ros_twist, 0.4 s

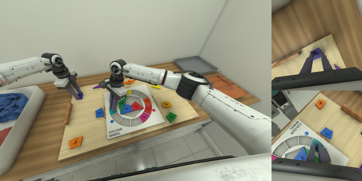R 450 86 47, -21 27 -94, 78 62 0, 12. L 597 326 39, 0 0 -100, 98 -18 0, 32. Base. Camera 148 -11 522, 66 -9 -74, -14 -99 0

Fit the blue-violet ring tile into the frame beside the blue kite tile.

right_twist: {linear: {x: 0.000, y: 0.000, z: 0.000}, angular: {x: 0.00, y: 0.00, z: 0.00}}
right_gripper: {position: 0.033}
left_twist: {linear: {x: 0.000, y: 0.000, z: 0.000}, angular: {x: 0.00, y: 0.00, z: 0.00}}
left_gripper: {position: 0.000}
cmd_vel: {linear: {x: 0.000, y: 0.000}, angular: {z: 0.000}}
